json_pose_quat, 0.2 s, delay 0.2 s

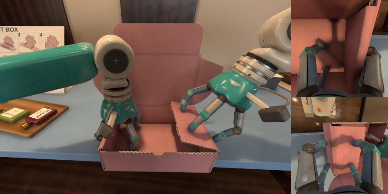R 389 -120 924, 0 46 -89, 70 63 33, 81, tips 0 -47 123, 47 0 123, 0 47 123, -46 0 123. L 404 76 857, 1 4 -100, -70 71 2, 80, tips 0 46 123, 47 0 123, 0 -47 123, -47 0 123. Base. Head 2 31. Camera 164 2 1127, 85 2 -52, 3 -100 0
{"right": {"position": [0.389, -0.120, 0.924], "rotation": [0.089, -0.368, -0.899, -0.221], "gripper": 0.081, "thumb": [0.000, -0.047, 0.123], "index": [0.047, 0.000, 0.123], "middle": [0.000, 0.047, 0.123], "ring": [-0.046, 0.000, 0.123]}, "left": {"position": [0.404, 0.076, 0.857], "rotation": [0.011, -0.380, 0.925, 0.016], "gripper": 0.080, "thumb": [0.000, 0.046, 0.123], "index": [0.047, 0.000, 0.123], "middle": [0.000, -0.047, 0.123], "ring": [-0.047, 0.000, 0.123]}, "base": [0.000, 0.000, 0.000], "head": [0.026, 0.549]}

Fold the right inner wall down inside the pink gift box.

{"right": {"position": [0.390, -0.117, 0.907], "rotation": [0.030, -0.380, -0.921, -0.078], "index": [0.046, 0.000, 0.123], "ring": [-0.047, 0.000, 0.124]}, "left": {"position": [0.405, 0.079, 0.845], "rotation": [0.020, -0.384, 0.923, 0.030], "gripper": 0.079, "index": [0.042, 0.000, 0.124], "middle": [0.000, -0.046, 0.123], "ring": [-0.046, 0.000, 0.123]}, "head": [0.029, 0.547]}
